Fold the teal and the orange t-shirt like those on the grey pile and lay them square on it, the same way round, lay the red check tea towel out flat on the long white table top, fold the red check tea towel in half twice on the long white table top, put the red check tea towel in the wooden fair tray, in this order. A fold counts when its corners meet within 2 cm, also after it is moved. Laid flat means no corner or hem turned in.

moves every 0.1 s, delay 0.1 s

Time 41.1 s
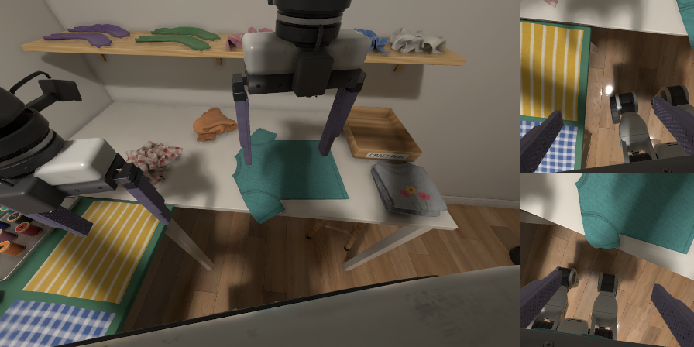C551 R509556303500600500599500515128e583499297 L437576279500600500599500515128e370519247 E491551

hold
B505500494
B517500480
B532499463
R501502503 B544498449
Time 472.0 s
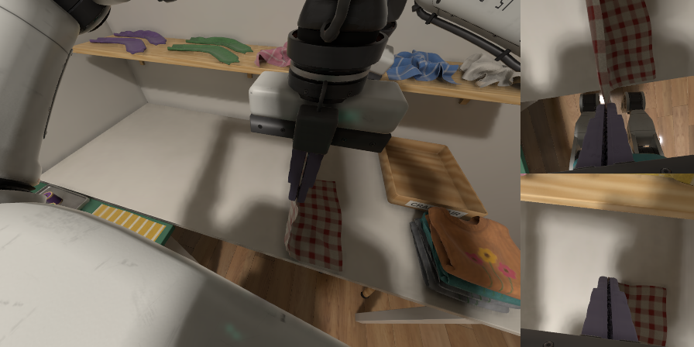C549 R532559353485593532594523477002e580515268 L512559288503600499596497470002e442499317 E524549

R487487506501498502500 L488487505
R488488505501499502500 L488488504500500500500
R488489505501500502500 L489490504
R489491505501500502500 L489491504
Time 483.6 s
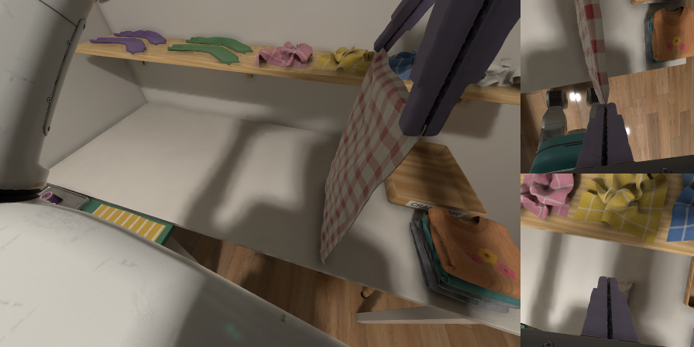C549 R555524348482593533594526479002e579499261 L534524282518598489594479472002e458491310 E524549

hold
hold
R497502502 L497501501
R494503503 L494503503
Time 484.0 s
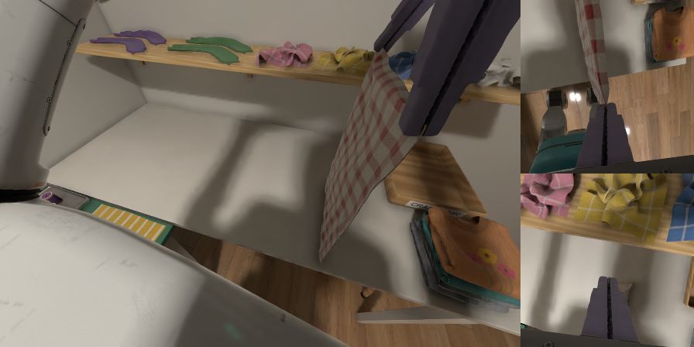C549 R555524348482593533594526479002e579499261 L534524282518598489594479472002e458491310 E524549

R492504504500500501500 L492504504
R491505504 L491505503
R490506504 L490506503
R489506504 L490506504
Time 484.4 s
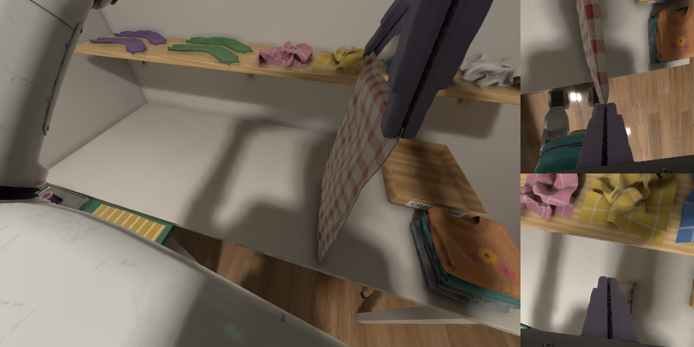C549 R551526350481592533594527479002e577499262 L531526284519598489594479472002e455493311 E524549

R489507504501500501500 L489507505
R489508504 L488508504e487503504
R488510504 L488510504500500501500
R486511505 L487511504501500502500
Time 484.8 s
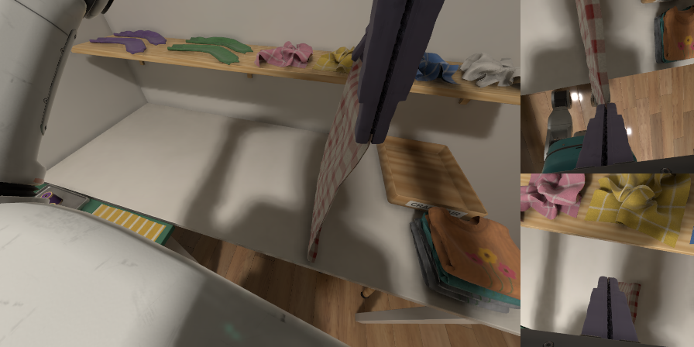C549 R546529351480592534594528479002e576501263 L526529286518598489594479472002e449495314 E524549

R486512505500499501500 L487512504
R487513504 L486513504501500501500
R486515504501500501500 L485515505501500501500
R485516504 L485516505501500502500
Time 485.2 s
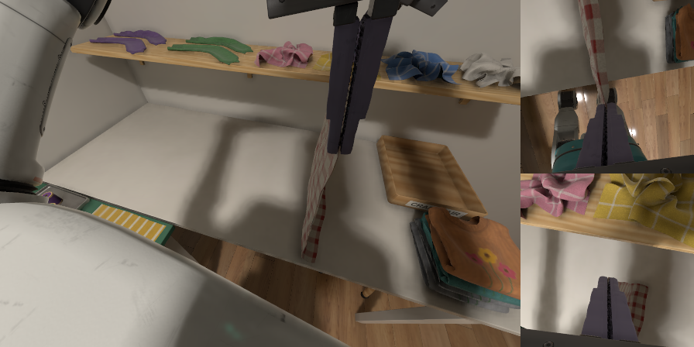C549 R540535353479592534594529480002e575504265 L520535288517598491594481472002e444498316 E524549

R484517505500500501500 L484517505501500502500
R483518505 L483518505502500502500
R482519506501499501500 L482519505502500502500
R481520506501499502500 L481519505502500503500
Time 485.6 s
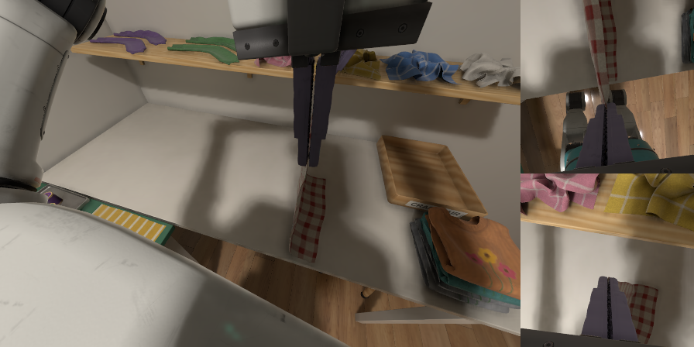C549 R533543355478591534593530480002e574507267 L513543290514599493595485472002e438502318 E524549

R481521506 L481521506502500503500e483507502
R481522506 L481522506502500503500
R480522506501500502500 L480521506502500502500
R481522506 L480521506502500502500
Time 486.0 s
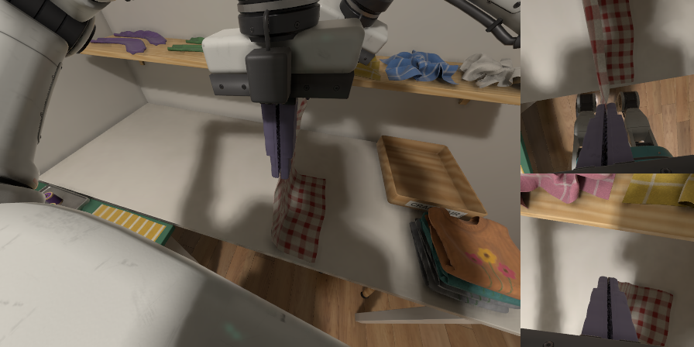C549 R524552358476591534593532481002e572512270 L504552292510599497595489471002e431506319 E524549

R481522506501499502500 L480522506501500503500
R479522507501499502500 L480523506501500504500
R480522507501499503500 L480523506501500503500
R482523505 L481522506501500503500
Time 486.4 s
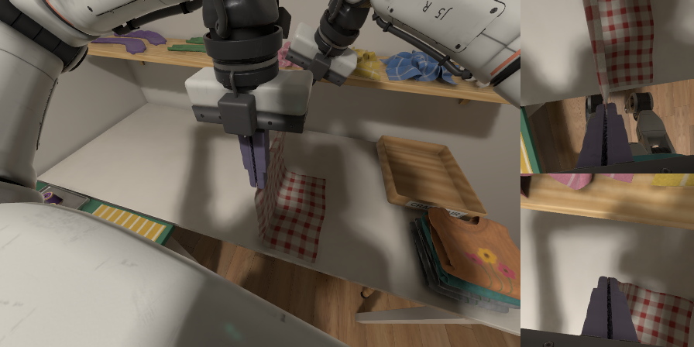C549 R516562361473590535592535482002e569518272 L496562295506600499595494471002e423511320 E524549

R484522505501500502500 L483522505501500503500
R485522504 L485522503501500504500
R486522503500499501500 L487522503501500504500e491508500
R487522503500499501500 L487522503501500504500e493506499
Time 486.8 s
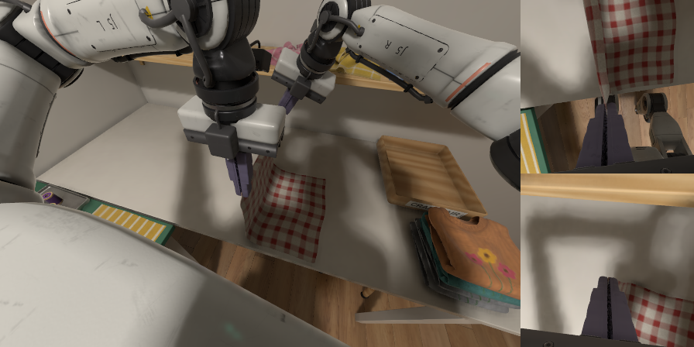C549 R509572363470589536591537483002e566523274 L488572297501600500596499471002e417517320 E524549

R490520502501500501500 L490519502501500503500
R495517501 L494517501501500503500
R503513499500500500500 L502513499501500503500
R511511496499501498500 L510510496
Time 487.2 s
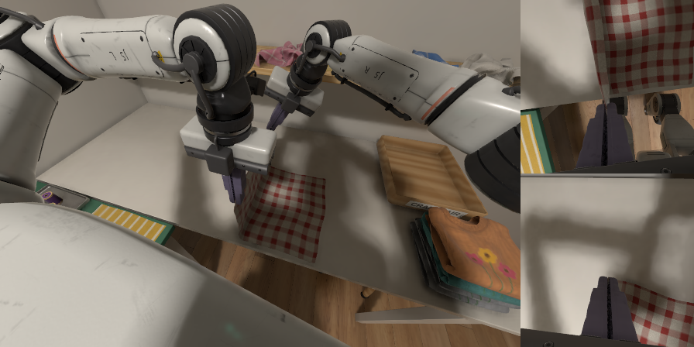C549 R505580363469588536591538484002e564528275 L485580298497600501596504471002e416520320 E524549

R518509494499501497500 L518508494501500502500
R521508492499501497500e518496495 L522508492501500502500
R523509492499501498500e519499496 L523510492500500502500
R522511493499501497500e517502495 L522512492500500502500
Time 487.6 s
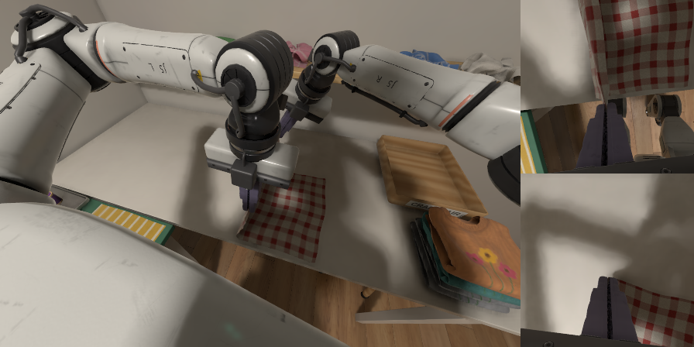C549 R513584361474590535592534482002e570528273 L493584295493600502595507471002e427520323 E524549

R521515493498500497500 L521514493
R521516493498500497500 L521516493501500501500
R521516493498501497500 L521516493501500502500
R521517493498501497500 L521517493501500502500
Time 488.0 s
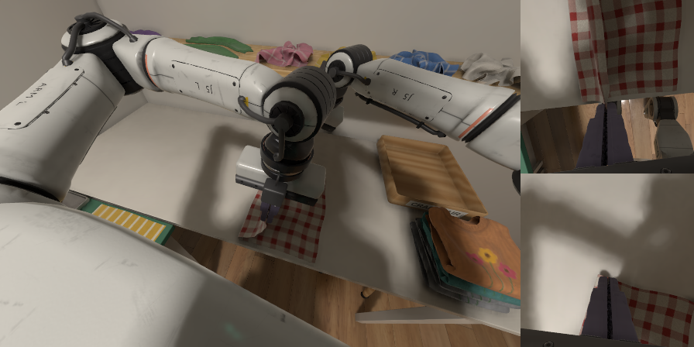C549 R522590357478592533593530480002e577530271 L502590292490599503595510471002e440521324 E524549

R520517494498501497500 L520517494501500501500
R518517494498501497500 L518517494501500501500
R517517495498501498500 L517516495500500502500
R516516495498500499500 L516516495500500502500
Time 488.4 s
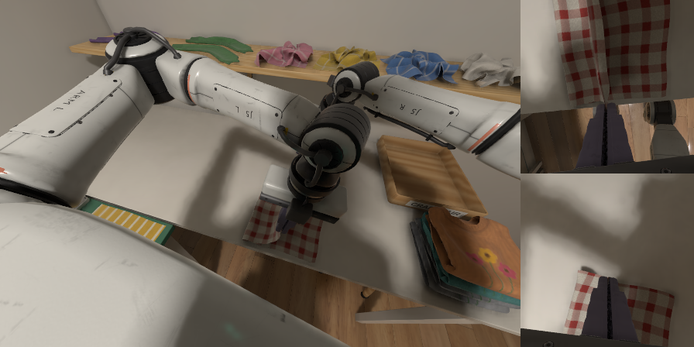C549 R531598355482593531594525478002e581532270 L511598289487599504595514471002e453525324 E524549

R516516495498500499500 L515516495
R515515495499501498500 L515515495501501501500
R513515495499501498500 L514514495
R513514496498500498500 L513513496501500501500
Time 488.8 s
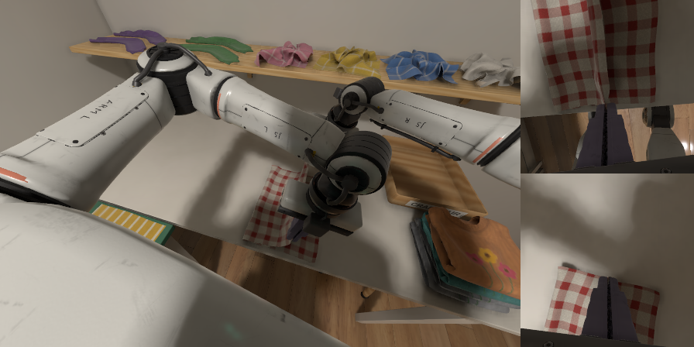C549 R537605353484594529595523477002e585535268 L517605287484599505594516471002e462529322 E524549

R512512497498500499500 L511512497501500501500
R511511497 L510512497500500502500
R510511496 L510510496
R509510496499500499500 L509509496
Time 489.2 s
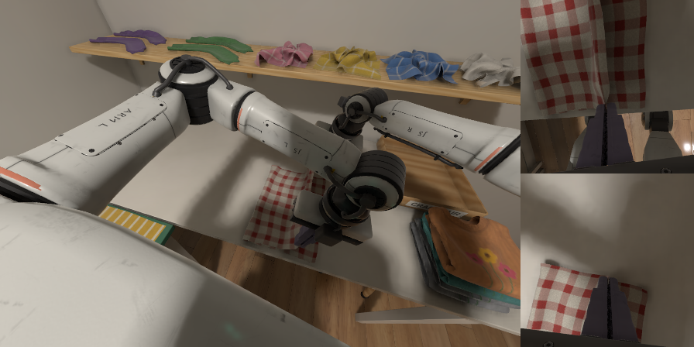C549 R542610351485595527595522476002e587537267 L522610285482598505594519471002e469532319 E524549

R508509497 L508509497501500500500
R507508498 L507509498501500501500
R507507498 L507507498
R506506498 L507506498
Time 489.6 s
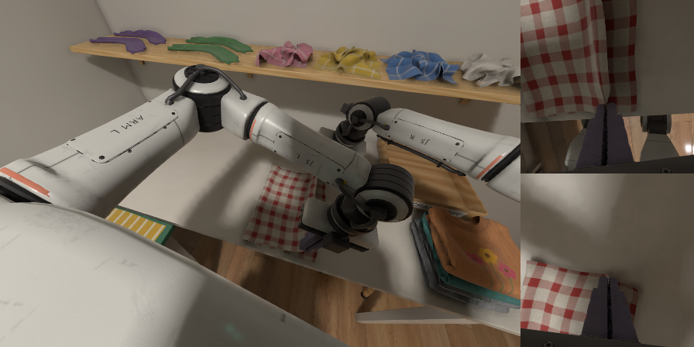C549 R546614350486595526595521476002e589539266 L525614284481598506594520471002e474534317 E524549

R505506498499501500500 L505506498
R504505498 L504505498500500501500
R502503499 L503503499
R501501500
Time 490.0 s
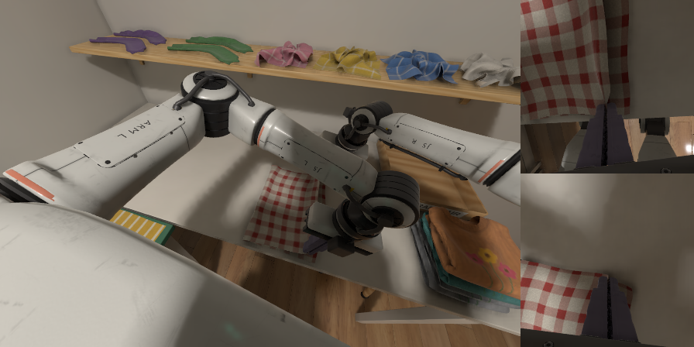C549 R548616349486596526595520475002e590540265 L528616283480598506593521471002e477536316 E524549

hold
hold
hold
R504506497498500500500 L501507497
R507512494497500501500 L503513495
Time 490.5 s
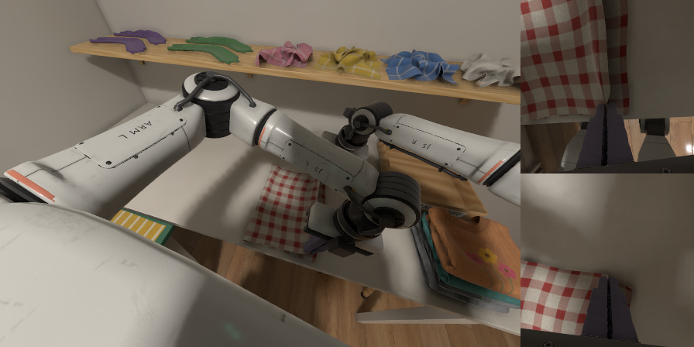C549 R548616349486596525595520475002e590541265 L528616283480598506593521471002e477536316 E524549

R507514495 L504514495
R506511497499500500512 L505511497500500500511
R505506498 L504506499
R506502498500500500526 L505501499500500500526
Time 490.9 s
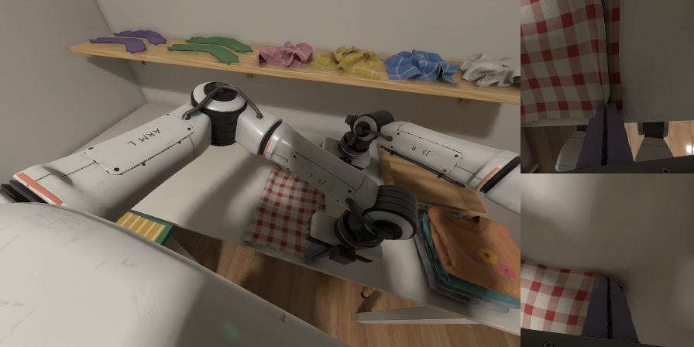C549 R551621347485596523595521475002e591543264 L530622282480598506593521471002e480539314 E524549

R508502498 L507500498
R508500497500500500505 L509499497500500499524
R510499496499500499500 L510499496
R514499496499500498500 L513500496500500498500
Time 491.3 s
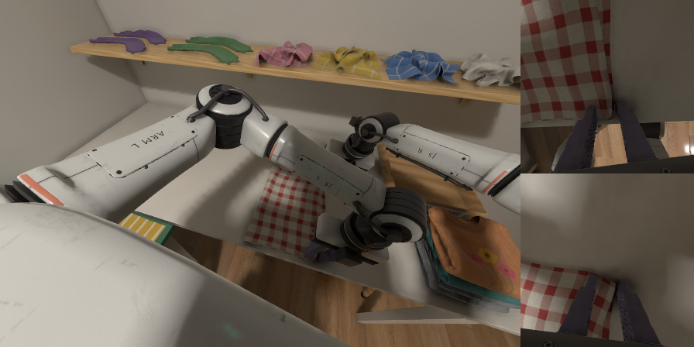C549 R554622346485596522595520475030e593543263 L533622280480598506594520471030e482539313 E524549

R516499496499500497500 L515500496499500497500
R515498496499501496500 L516498496499500496500
R512490496499501495500 L512490496499500495500
R508483497499501495500 L508483497499500495500
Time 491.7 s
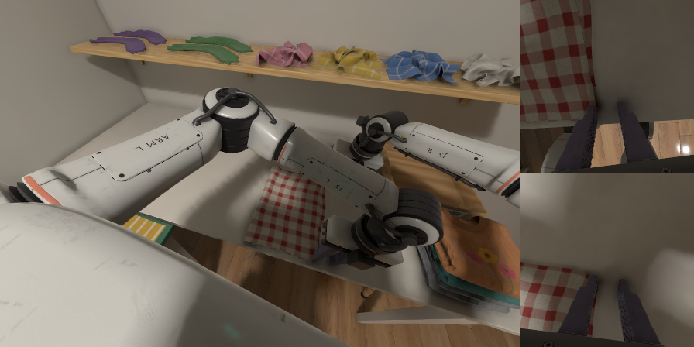C549 R561621344490597521595515473030e595542261 L539621279485599505594516471030e485540311 E524549

R504486499 L503487499
hold
L500500500
hold
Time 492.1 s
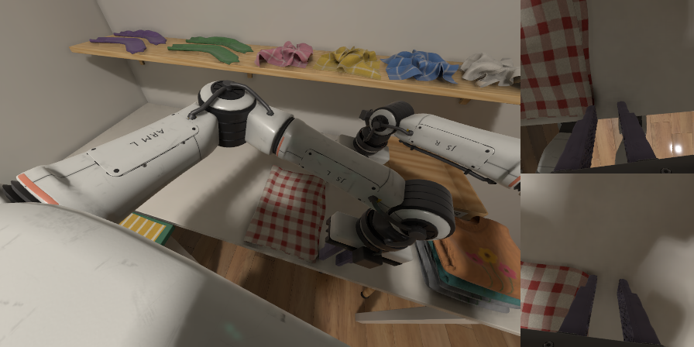C549 R562616343494598520595512473030e596539261 L541617278488599504595512471030e484537312 E524549

hold
R502499500500501500500 L498498501499498500500
R504497500499502500500 L496497501499495499500
R505495499499503500500 L494496502499494499500
R505495498500504500500 L493495502499493499500
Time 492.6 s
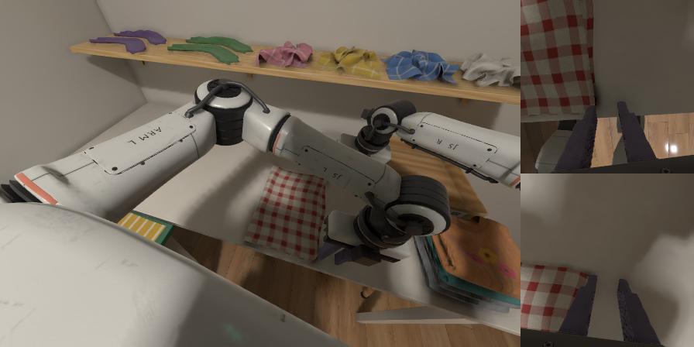C549 R563616343494598520595512471030e596538261 L539616278489599503596511475030e482537313 E524549

R506495497500505500500 L492494502499493499500
R505495497500505500500 L492494503499492499500
R505494497500505499500 L492494503499491499500
R505494496500505499500 L491494503499491499497e489495506
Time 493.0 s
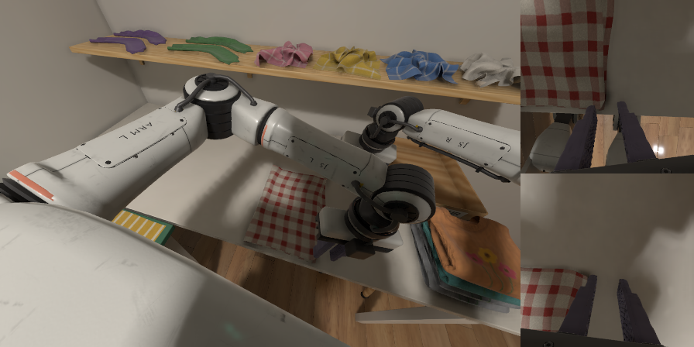C549 R566613342496598520593512464030e597537260 L536613280490600500599509487030e478536315 E524549

R504494494500505500500 L490494503499491499497e487493507
R504494493500506500497 L489494503499490499500
R504495492499506500500 L488495503499489499500
R503495492499506500500 L488495503499489498500
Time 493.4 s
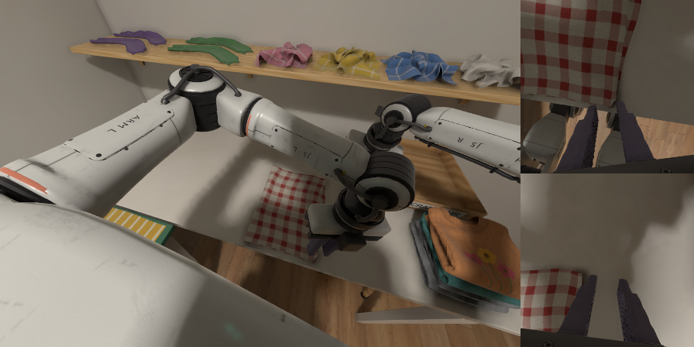C549 R568611340498598521589511456030e600535258 L531611281493600497600507501027e472535318 E524549

R501495491500507500500 L488495503499489498500
R501495490500507500500 L487495504498488499500
R501497489500507499500 L486496504498488499500
R501498488499507499500 L486498504499488498500
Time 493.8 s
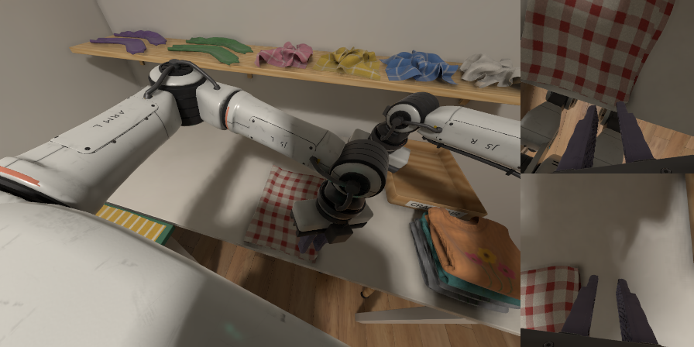C549 R568609336500598521584511447027e602533256 L526609283496600494598505519027e464534322 E524549

R500499487499510501500 L486499504499487498500
R498499486499513502497 L485499504499487498497
R496500482499515502500 L483500504499486498500
R493500477498516502500 L481501504498486498500
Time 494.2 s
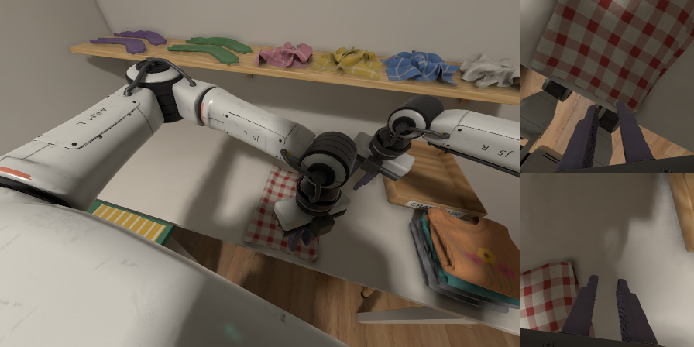C549 R568608329503598519574511434027e605532253 L519608284501600492593502538027e454534324 E524549

R490500473498517502500e506493493 L480501504498486497500
R488500470498518502500 L480500505499485497500
R486500467498518502500 L480500505499485497500
R485500466498518503500 L480501505499485498500
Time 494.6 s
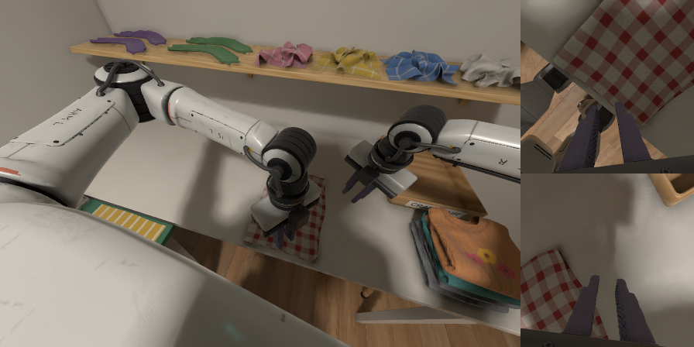C549 R563608317505599516554511417024e608529250 L511608286508599491582499557024e440535325 E524549

R484500465498518503500 L480501505499486498500
R483500466498518503500 L480501505499486497497
R483500467498518502497 L482501505499485497500
R482500469498517502500 L483502504499485498500
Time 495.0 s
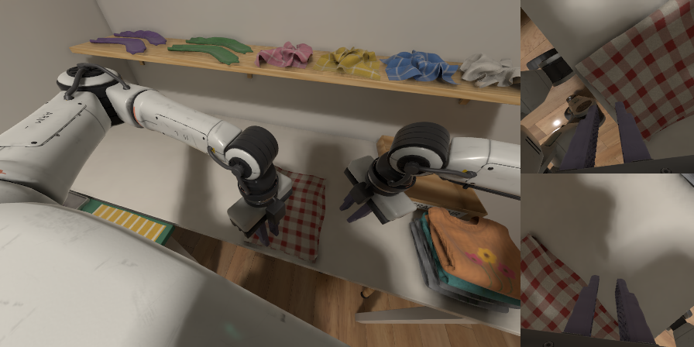C549 R556608302505599513529511405024e611529247 L502609288514599492567496574024e426536324 E524549

R483500473498517503500 L486502503499486498500
R484501476498517503500 L488501503499486498500
R485501480498515502500 L490501503500488498500
R486501484498513502500e497497504 L492501502500490498500
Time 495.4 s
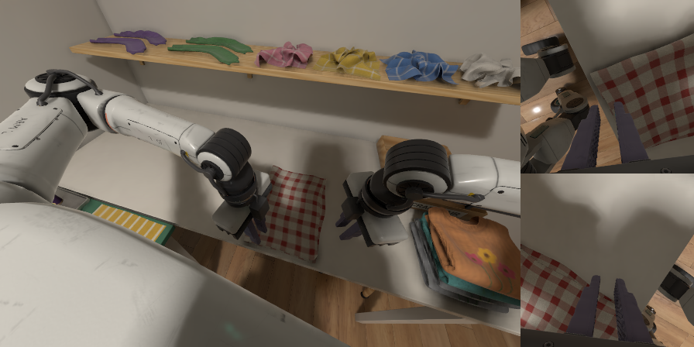C549 R549608291504599510504510401021e611529247 L496609290519598494549496587021e414537321 E524549

R487501487499510503500 L493502501500493499500
R487502488499507502500 L494502501500495499500
R487503489499506502500 L495503501500496500500
R487504490500506502500 L495504501500496500500
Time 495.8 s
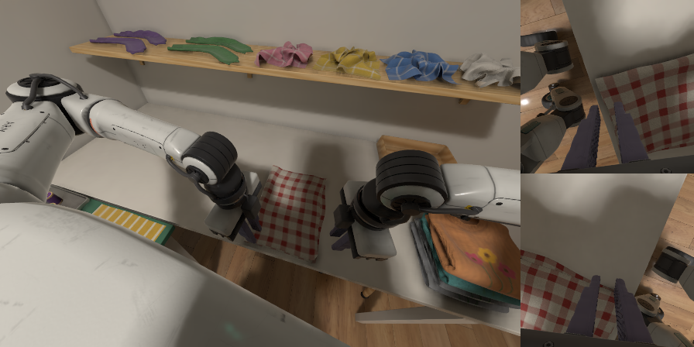C549 R543609285503600508490508401021e609529249 L493610290522598496540494592021e409538319 E524549

R488504491500505502500 L496504501500497500500
R489505492500505502500 L496503501500497499500
R489505494500505502500 L496503501500497499500
R489505494500504502500 L497504501501497500500e498499499
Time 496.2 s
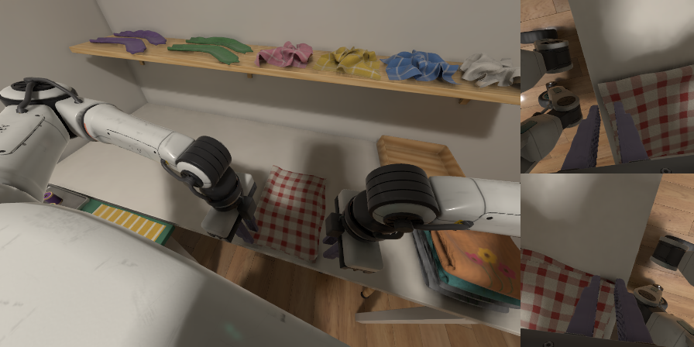C549 R538611281500600508481508402021e608530250 L491612291523597498535494593021e406539317 E524549

R490505495500504502500 L498504500500497500500e498497500
R491505496500504502500 L499503500500497500500e498499500
R491504497500504501500 L498503500500497500500e497502499
R492504498500504501500 L499503500500498500500
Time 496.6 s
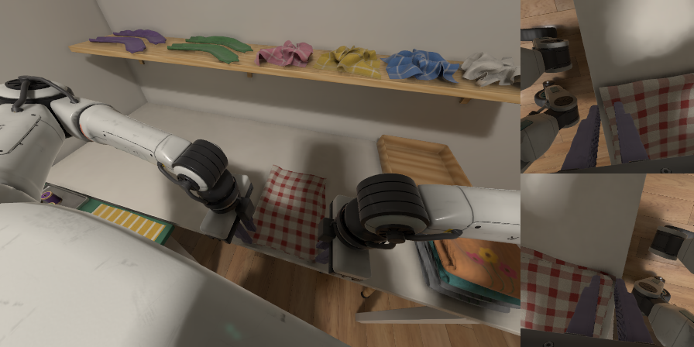C549 R533613279498600508475507403021e606533252 L490613291523597499531494595021e405539317 E524549

R493504498499503501500 L499503500500498500500
R494503499500502501500 L500502500501498499500
L500502500
hold
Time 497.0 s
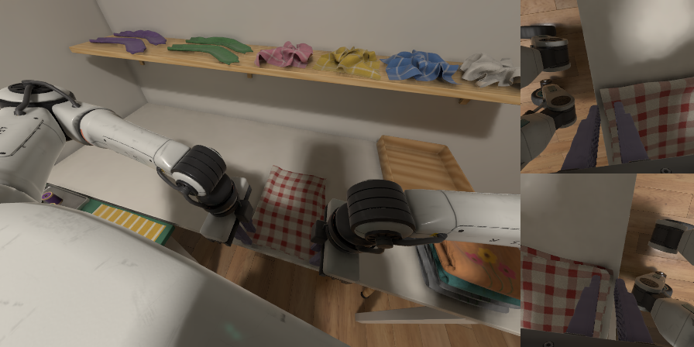C549 R531614278497600508471507405021e604534254 L490614291524597500528493596021e404540317 E524549

R500500500
hold
R499501500
R498504501 L499500500498500500500
R496508501 L499501501497500499500
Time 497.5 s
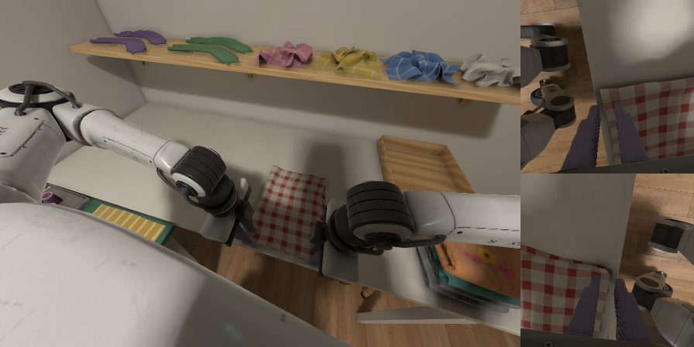C549 R530615279497600508471507405021e604534254 L490614291524597500528493596021e404540317 E524549

R495511501 L499502502496501498500
R495512501500501499500 L498503501495501498497
R496512501 L498503501495501498500
R497512501500500499500 L499503500495501498500
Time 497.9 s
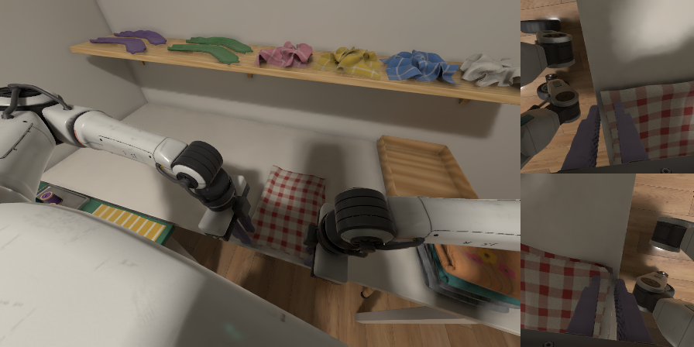C549 R528620279498600508470507405021e602537256 L489615292526596493529499596021e400540314 E524549

R499510501 L500502500
R499508500 L500502500
R500506500 L500502500
R500505500 L500502500
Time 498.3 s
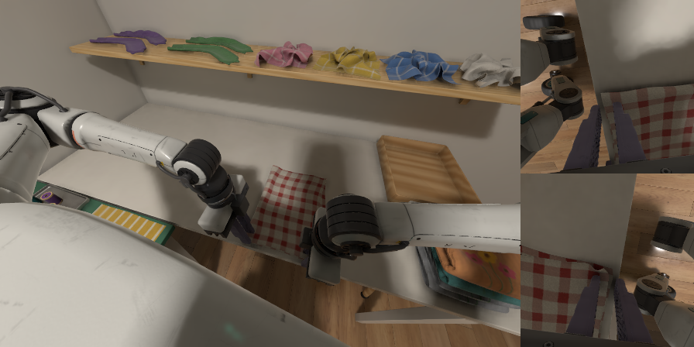C549 R528624279499600508471507405021e600540258 L489616292527596490530502596018e398541313 E524549

hold
R500503500499500500496
R500504501
R500504502500500500492 L500500500
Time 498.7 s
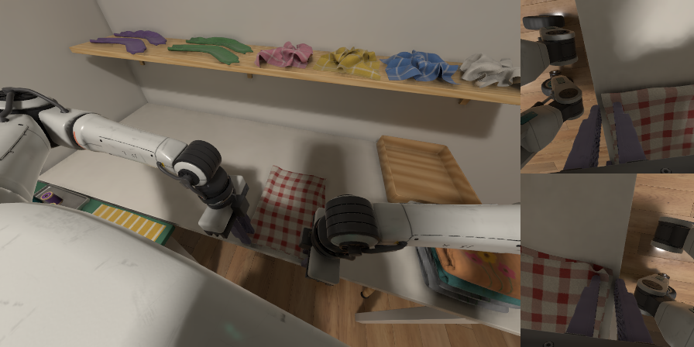C549 R528624279499600508471507405020e600540258 L489617292527596490529502596018e398541313 E524549

hold
R500504501499500501494
hold
R501504502499500500497
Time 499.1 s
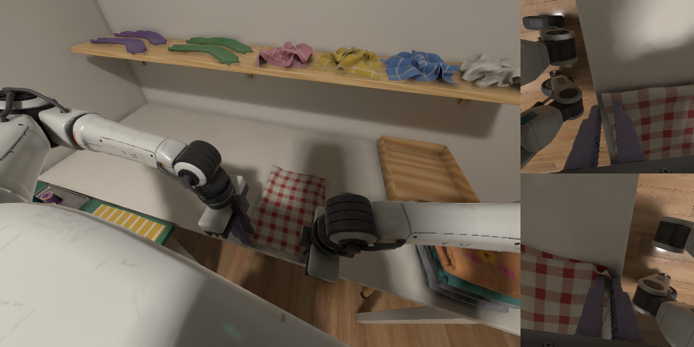C549 R528624280499600508470507405009e600540258 L489617292527596490530502596018e398541313 E524549

R501504502500500500500
R501503501
R501503501
R501502501
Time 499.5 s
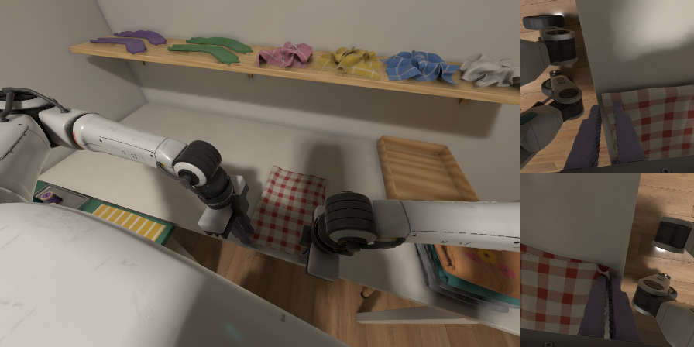C549 R528624281499600508471508405006e600540258 L489617292527596490530502596018e398541313 E524549

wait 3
R501501500
R501500500
hold
R500499500
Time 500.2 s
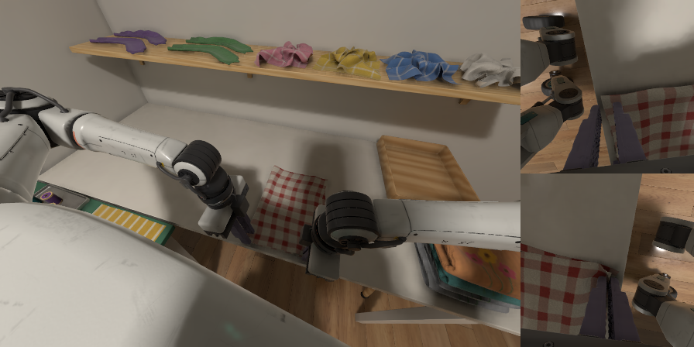C549 R528623281499600508471507405004e600540258 L489617292527596490530502596018e398541313 E524549

R500498500
R500496500500500500495
R501495501
R501494501
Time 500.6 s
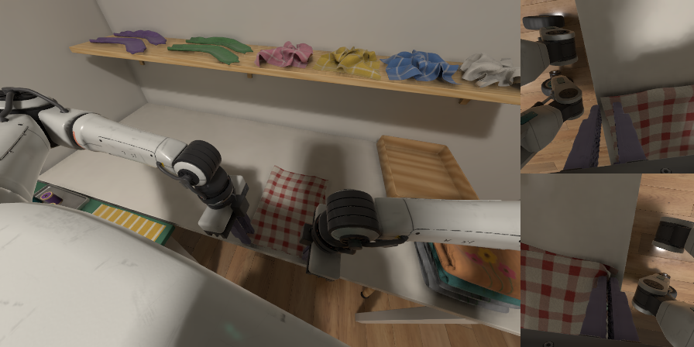C549 R528622281499600508471507405003e600539258 L489617292527596490530502596018e398541313 E524549

R500496501
hold
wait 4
R499500499500500500514
R499499499500500500528
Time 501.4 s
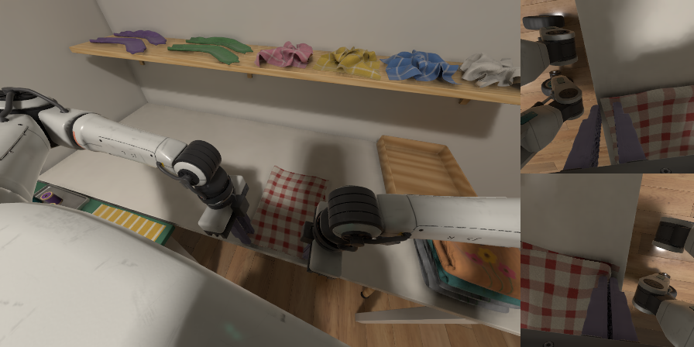C549 R528621281499600508470507405002e600538258 L489617292527596490530502596018e398541313 E524549

R499498500
R499496501
R499492501
R499489501
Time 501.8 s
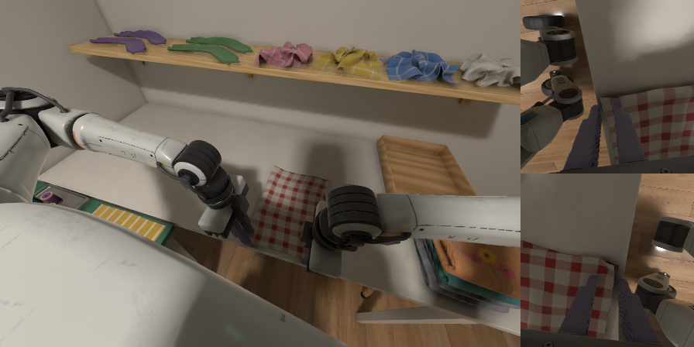C549 R528620281499600508470507405030e600538258 L489617292527596490530502596018e398541313 E524549

R500486501
R502485503
R502490502
hold
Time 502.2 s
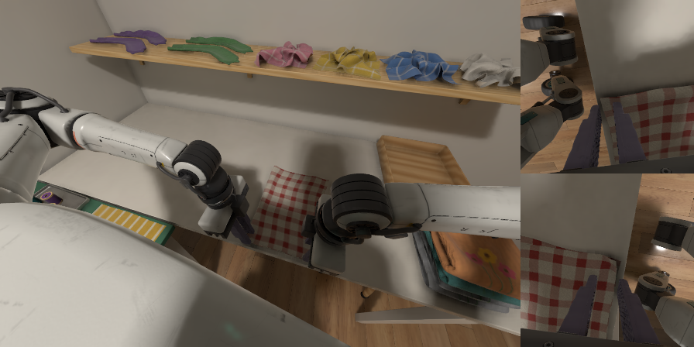C549 R528614282499600508471507405030e600535258 L489617292527596490530502596018e398541313 E524549

hold
hold
L501498504
R499500500499500501497 L503496509
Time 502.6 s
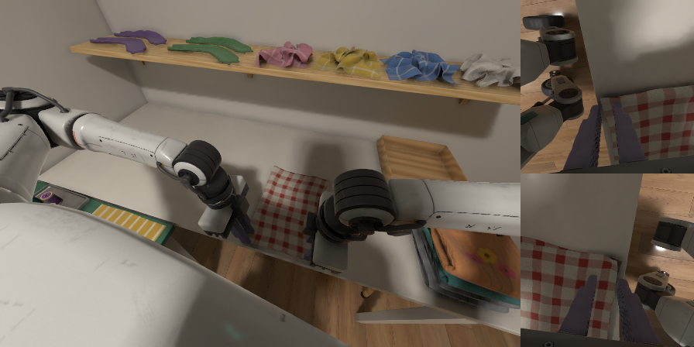C549 R528613282499600508470507405030e600534258 L489617292527596490530502596018e398541313 E524549

L504495512501500501500
L504495513501500501497
R499499501 L505494514
R498499501500500500495 L506493517501500501500
